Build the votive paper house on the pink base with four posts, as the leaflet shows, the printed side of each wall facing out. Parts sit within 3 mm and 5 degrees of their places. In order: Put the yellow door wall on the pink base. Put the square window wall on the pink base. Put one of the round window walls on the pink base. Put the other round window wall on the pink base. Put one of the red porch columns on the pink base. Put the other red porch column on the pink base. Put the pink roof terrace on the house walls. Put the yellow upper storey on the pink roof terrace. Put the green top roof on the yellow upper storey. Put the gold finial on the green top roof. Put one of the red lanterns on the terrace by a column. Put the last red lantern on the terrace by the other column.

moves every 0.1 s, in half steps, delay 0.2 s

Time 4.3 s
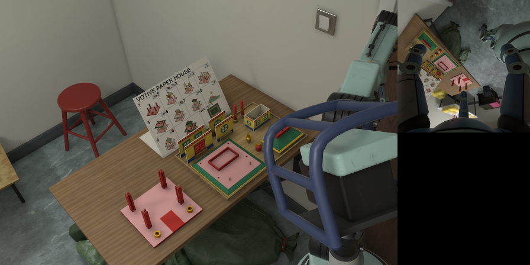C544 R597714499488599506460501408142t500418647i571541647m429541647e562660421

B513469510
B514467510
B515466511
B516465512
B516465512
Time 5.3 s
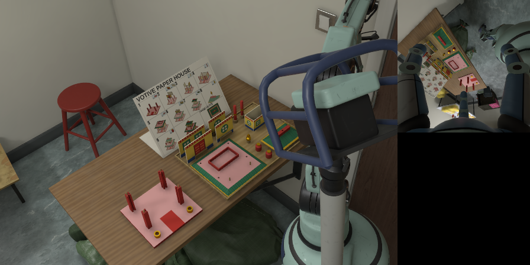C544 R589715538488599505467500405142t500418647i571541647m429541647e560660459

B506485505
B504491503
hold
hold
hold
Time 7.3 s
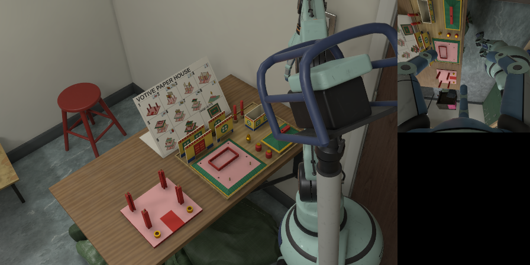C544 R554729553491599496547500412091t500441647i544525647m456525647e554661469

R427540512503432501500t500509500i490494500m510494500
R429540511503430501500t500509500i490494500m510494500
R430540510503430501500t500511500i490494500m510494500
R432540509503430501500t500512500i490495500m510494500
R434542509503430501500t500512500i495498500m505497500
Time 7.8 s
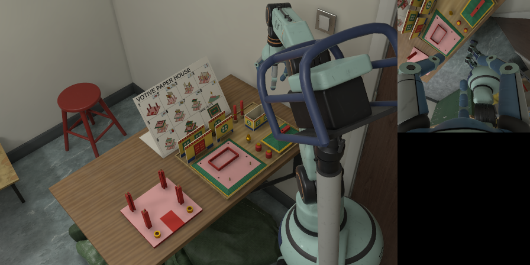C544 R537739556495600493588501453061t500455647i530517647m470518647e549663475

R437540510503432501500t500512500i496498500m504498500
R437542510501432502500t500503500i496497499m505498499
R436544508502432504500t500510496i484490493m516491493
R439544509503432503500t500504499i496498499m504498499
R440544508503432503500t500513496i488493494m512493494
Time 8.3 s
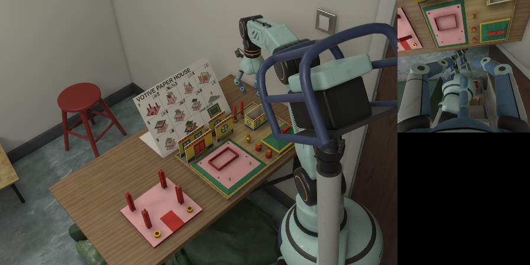C544 R519751558500600493598502518035t500469646i520511645m481512645e543667483

R440546508502430504500t500499502i508505503m491505503
R440546508502430504500m491505503
R440548508501432502500
R440550508502432504500
R440552508502430504500i502501501
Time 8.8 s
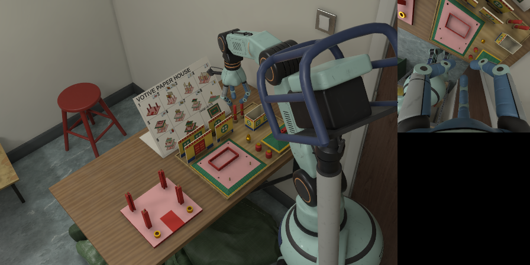C544 R503763561502600495567502574037t500473646i522513646m478513646e535672490

R439554509502430504500
R436556508500430504500
R436556508499430503500
R435560510501430502500
R432564509500432504500
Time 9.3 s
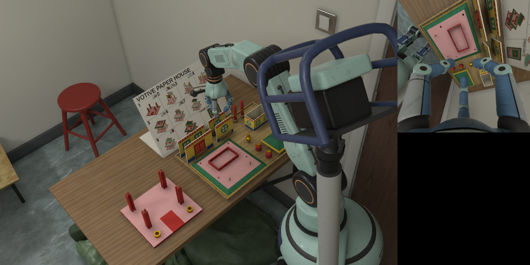C544 R486778563503600496507504600039t500472646i524514647m476514646e525681498

R430570510500432504500
R430574510499434503500
R440574508499442503500
R450572506499450503500
R471558504501466502500
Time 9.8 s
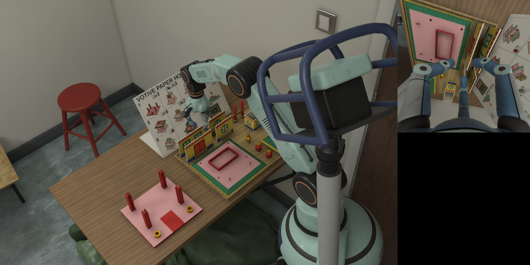C544 R466799566503600497443504582039t500472646i524514647m476514646e512697506

R487540501501482502500
R498518501
R500504500
hold
R500500500
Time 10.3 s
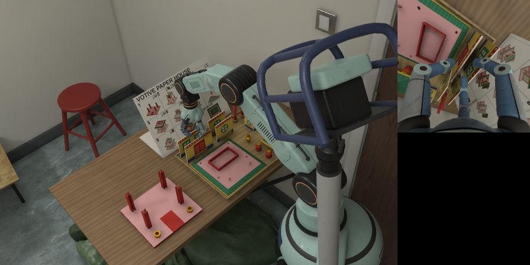C544 R463806567503600497433504574039t500472646i524514647m476514646e508703508

R501502502t500505500i496497500m503498500
R502512506
R502524510t500505500i495497500m503498500
R502536510t500505500i495498500m504498500
R502540510t500505500i495498500
R502538506t500505500i495497500m504498500
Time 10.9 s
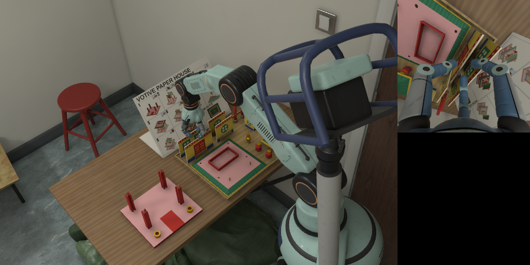C544 R463810568503600497434504575030t500478646i520511647m479512646e508707510

R501530502t500505500i495497500m504498500
R499518498t500505500i495497500m504498500
Rt500505500i495497500m504498500
Rt500505500i495497499m504498500
Rt500505500i495497499m504497500
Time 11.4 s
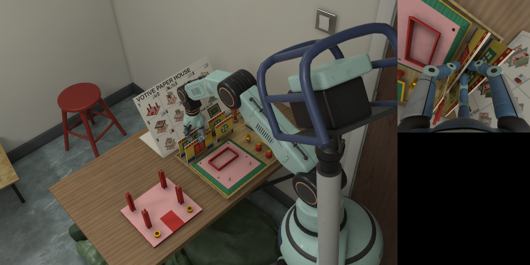C544 R464818569503600497434504575015t500486646i512507647m485509646e507710512

Rt500501500i499499500m504497500
Rt500499500m504497500
Rm504497500
Rm505497500
R500498500m505497499
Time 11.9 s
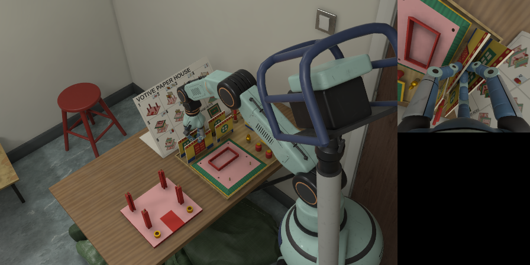C544 R464818569503600497434504575008t500488647i510506647m490506647e507710512

R500484500t500502499i498499499
R499466498t500512494i486492491m513492491
R497446493t500522487i474485480m523486480
R491430480t500528481i468481471m530481471
R481422456i470482472m529482472
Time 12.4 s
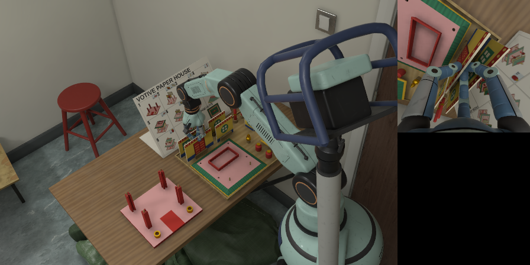C544 R464813569503600497434504575001t500489646i507504645m495504646e508706510

R473426431500500500500m529482472
R466438416i471483473
R464446411500500500500
R463454407t500526483
R462460405500500500500
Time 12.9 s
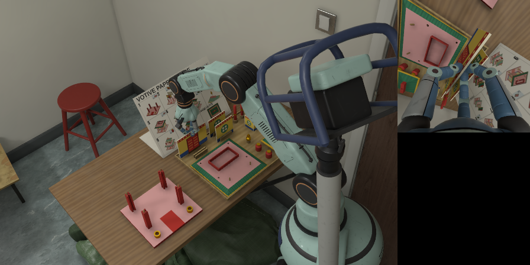C544 R457794552502600498434503575000t500490646i505504645m495504645e509691496

R460466402
R459470400
R459474398498498501500
R459478398
R459480398
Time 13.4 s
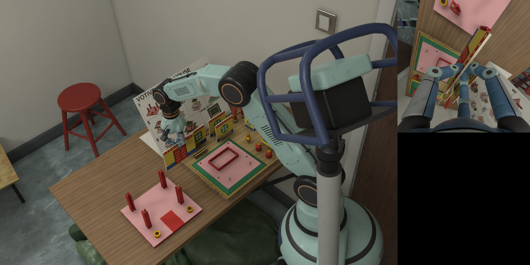C544 R445783523502600499433502574000t500490646i505504645m495504645e508682481

R459482400501500502500
R459488400
R460498402
R468514420
R478528444
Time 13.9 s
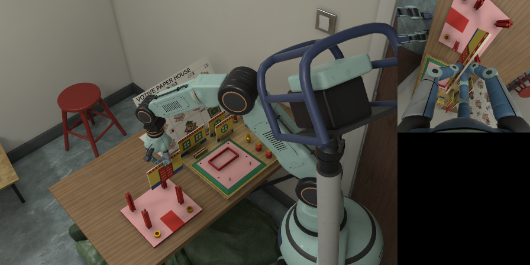C544 R434780498501600500433501574000t500490646i505504645m495504645e506680469

R487536471
R496534491
R500522500
hold
hold
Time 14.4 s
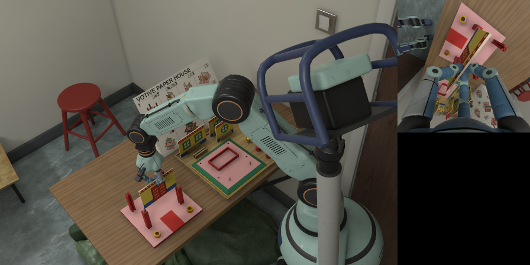C544 R430787488501600499433501574000t500490646i505504645m495504645e502683467

hold
R498506505
R498510510
R498510510
R499506507501500502500
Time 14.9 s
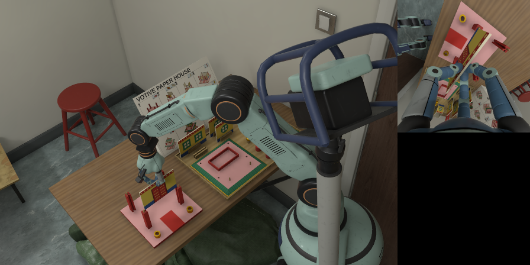C544 R430789489501600499433501574000t500490646i505504645m495504645e501683468

R500508504
R501510502
R500514500
R500516500
R500512500
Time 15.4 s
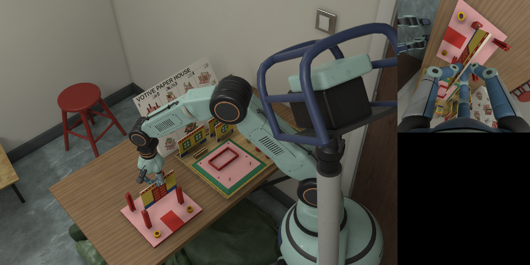C544 R430792490500600499433501574000t500490646i505504645m495504645e500684468

hold
hold
hold
R499520498
R498540496502500499500
R498560496
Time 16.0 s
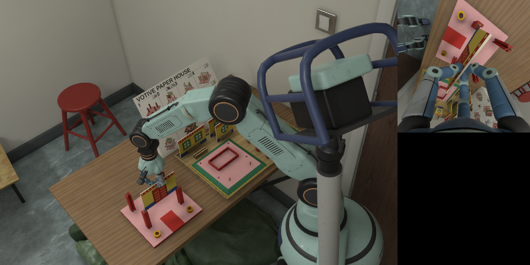C544 R430793490500600500433500574000t500490646i505504645m495504645e499685469

R499572498501498497500
R500574500
R500572500502500499500
R502556499
R502536499
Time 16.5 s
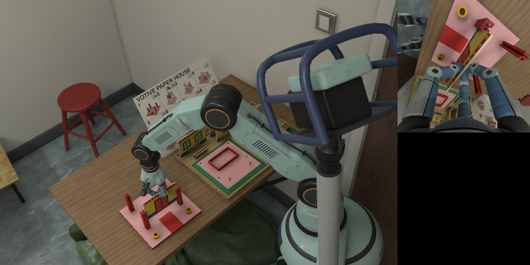C544 R430811490502600500433501574000t500490646i505504645m495504645e492694470

R500518500
hold
hold
Rt500514493i484490489m517490488
Rt500499500i499500500m501500500
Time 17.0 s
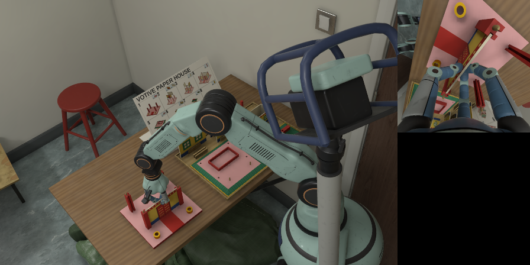C544 R429817490502600501433500574000t500490646i506504645m495504645e490696471

Rt500498500i502501500m498501500
Rt500496500i503502500m497502500
Rt500490500i509505500m489505500
Rt500482500i515508501m484508501
Rt500488500
Ri509504501
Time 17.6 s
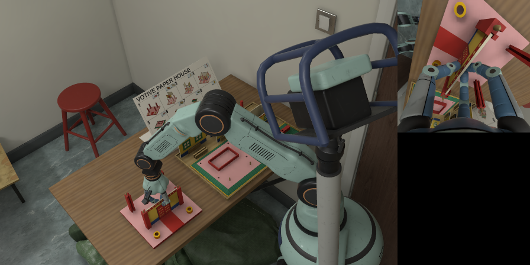C544 R430818490502600501433501574022t500478646i514509646m485509646e490697471

Rm496502500
hold
R500492500
R500478500
R503462507
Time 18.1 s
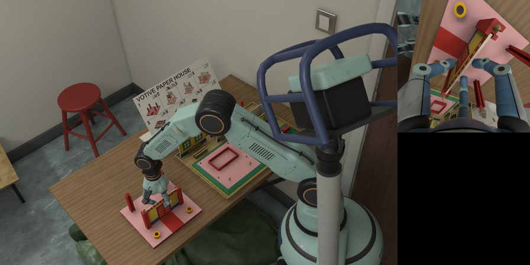C544 R429817490502600501433500574038t500472646i523513646m477514647e490696471

R508446523
R514442548
R521452574
R526468591499500498500
R526480597
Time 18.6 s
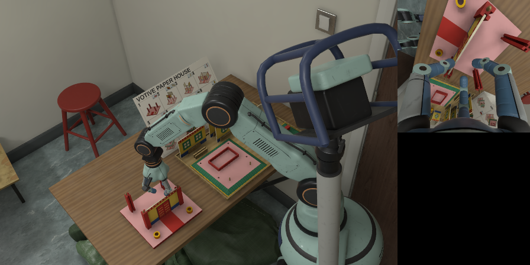C544 R433804499501600501433500574039t500472646i523513646m477514647e496690474

R526488597497500499500
R529494599
R530498600
R530500600
R527498599500502500500
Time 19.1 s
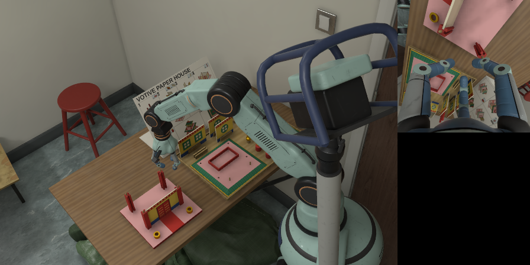C544 R441801529502600499433502574039t500472646i523513646m477514647e500692486

R527500599
R527500599
R529500599499500498500
R530502600
R527506599500500500500
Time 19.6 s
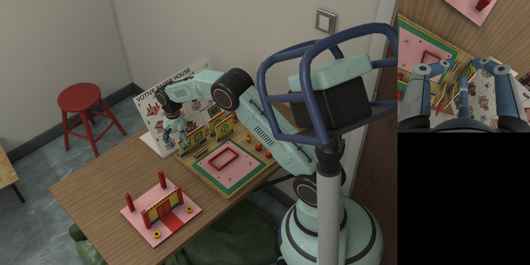C544 R448800553502600498433503574039t500472646i523513646m477514647e503701500

R527512593
R525522583
R517530560500500500500
R506532530
R502524510
